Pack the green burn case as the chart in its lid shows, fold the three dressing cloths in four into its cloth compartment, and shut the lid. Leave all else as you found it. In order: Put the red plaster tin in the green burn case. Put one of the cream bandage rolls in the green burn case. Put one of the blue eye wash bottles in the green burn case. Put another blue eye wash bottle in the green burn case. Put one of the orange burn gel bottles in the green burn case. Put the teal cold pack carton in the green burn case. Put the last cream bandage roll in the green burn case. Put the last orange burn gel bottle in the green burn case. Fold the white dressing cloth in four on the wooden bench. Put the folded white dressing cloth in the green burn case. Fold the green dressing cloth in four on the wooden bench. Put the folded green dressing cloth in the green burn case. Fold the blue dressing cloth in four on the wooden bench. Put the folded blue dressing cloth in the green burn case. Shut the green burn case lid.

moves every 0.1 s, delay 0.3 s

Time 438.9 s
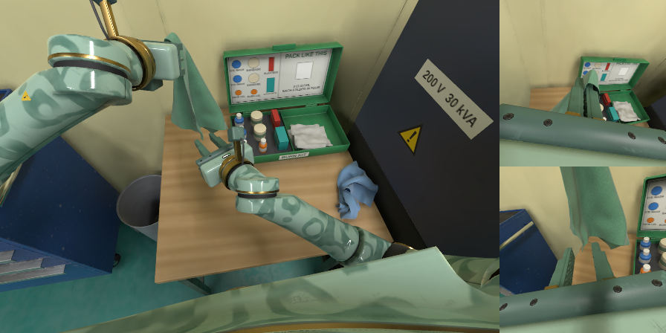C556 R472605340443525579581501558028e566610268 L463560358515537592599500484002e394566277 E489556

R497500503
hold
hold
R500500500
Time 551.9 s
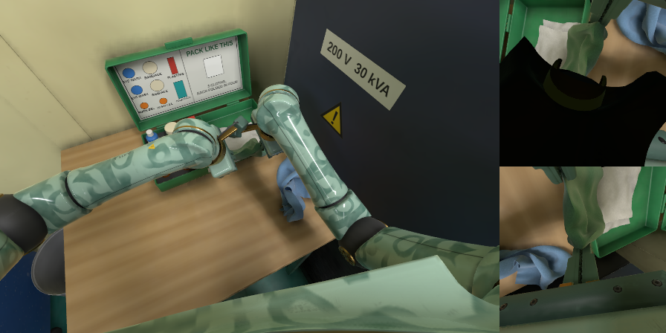C556 R510624350494592538460463584002e553606278 L488625340524584549540538416004e412580277 E489556

hold
hold
hold
hold
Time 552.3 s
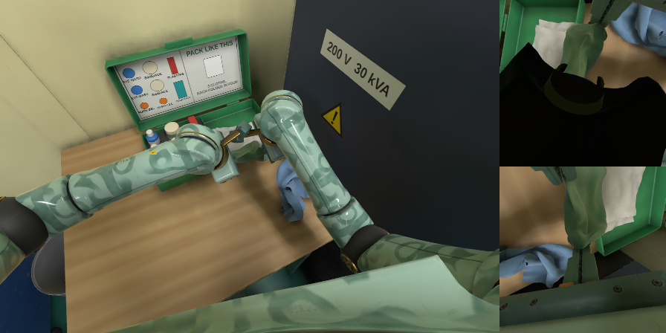C556 R511625347494592538461463584002e553607275 L489625337524584549540538416004e412581277 E489556

hold
hold
hold
hold
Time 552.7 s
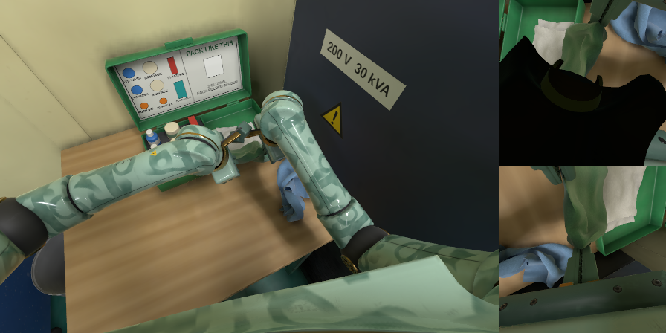C556 R511625347494592538461463584002e553607275 L489625337524584549540537416004e412581277 E489556

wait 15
R500498500 L500498500
R499495501 L499495501
R499492502 L499492502
R498490503 L498490503
R497487504 L497487504
R497485504 L497485505
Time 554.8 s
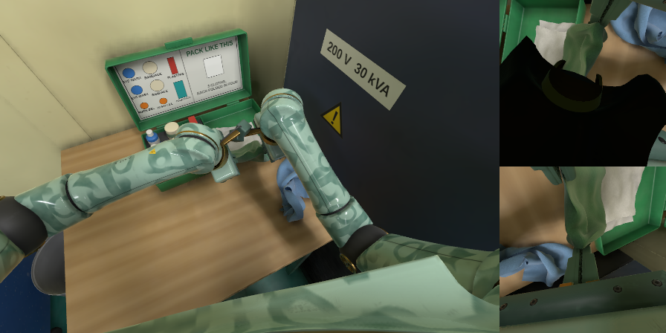C556 R511623347494592538461463584002e553607276 L489623337524584549540538416004e412581277 E489556

R497484505501500500500 L497484505
R497484505 L497484504
R497483504 L497483504
R497483504 L497484505e497488507
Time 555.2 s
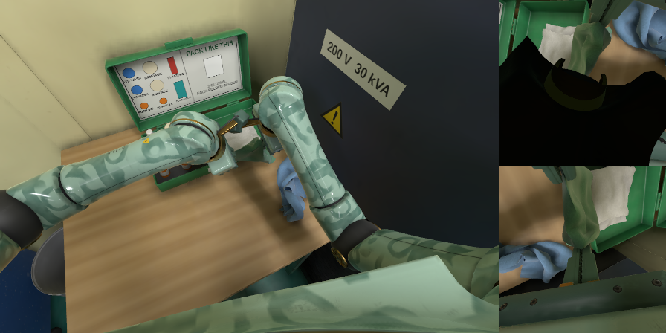C556 R510618349494592538461463584002e549606278 L488618339524584549540538416004e411579278 E489556

R497484505e490493508 L497484505
R497485505 L497484505
R498486504 L498485504
R498488503 L498488503
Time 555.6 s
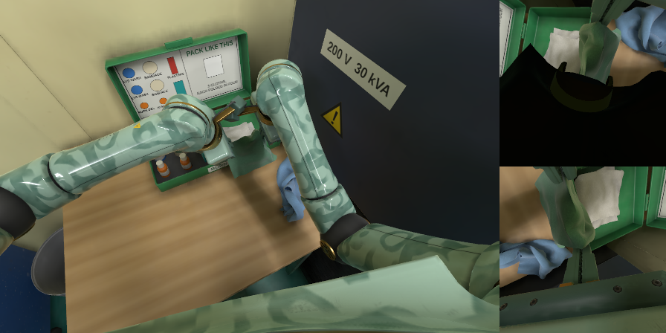C556 R509611351494592539461462584002e543603280 L487611341524584549540538416004e410574281 E489556

R498491502 L498491502
R499494502 L499494502
R500496501
hold
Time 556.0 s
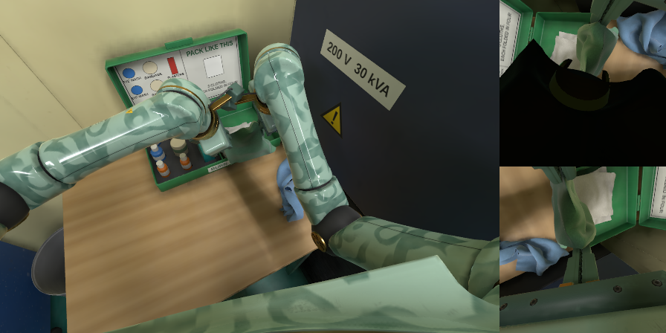C556 R508606353494592538461462584002e539601283 L486606343524584549540537416004e409571282 E489556

hold
hold
hold
hold
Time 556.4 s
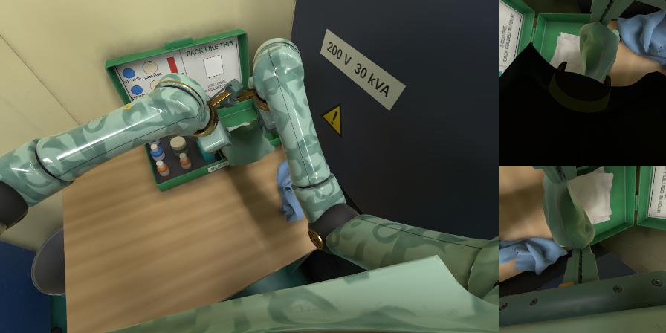C556 R507605353494592539461462584002e538600284 L485605344524584549540538416004e409570283 E489556

hold
hold
hold
hold
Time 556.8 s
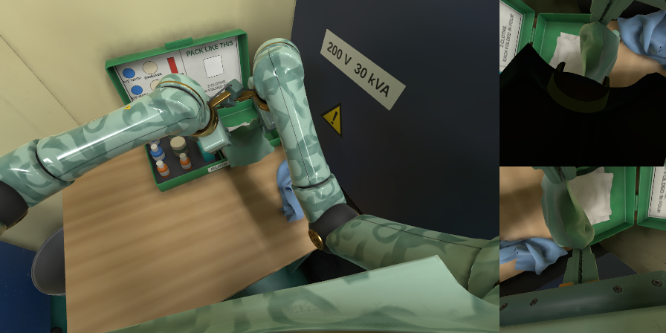C556 R507605353494592539461462584002e538600284 L485605343524584549540538416004e409570283 E489556

hold
hold
hold
hold
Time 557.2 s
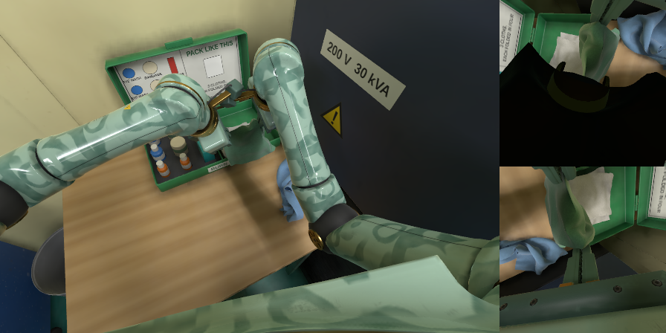C556 R507605353494592539461462584002e538600284 L485605343524584549540538416004e409570283 E489556

hold
hold
hold
hold
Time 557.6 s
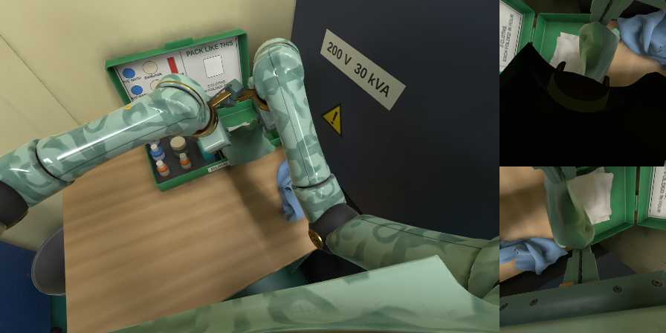C556 R507605353494592539461462584002e538600284 L485605343524584549540538416004e409570283 E489556

hold
R499499501 L499499501
R497499504499499500500 L497499504
R495499508498499500500 L495499507
R493498511498500500500 L494498510
